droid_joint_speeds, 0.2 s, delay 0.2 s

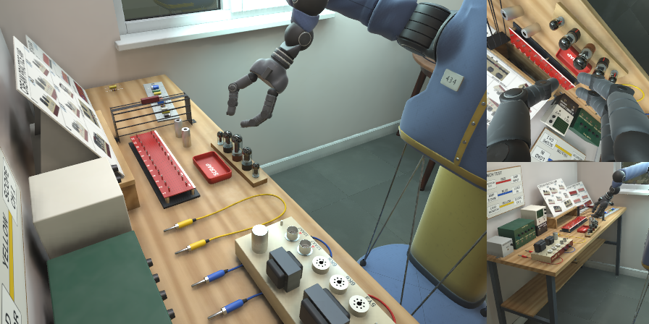R joints 119 58 -106 141 -81 -24 41, 672 -293 164, 64 -4 -76, -49 75 -45, 32, tips 0 -28 176, 15 26 178, -15 26 178. Torso joints 586. Base. Camera 1053 538 632, -35 -75 -57, -90 43 -1

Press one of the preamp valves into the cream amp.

[0.08, 0.17, -0.10, -0.32, 0.14, 0.53, -0.99, 0.79, 0.000, 0.000, 0.000, 0.000, 0.000, 0.000, 0.000, 0.000, 0.000, -0.001, 0.000, 0.000, 0.00]
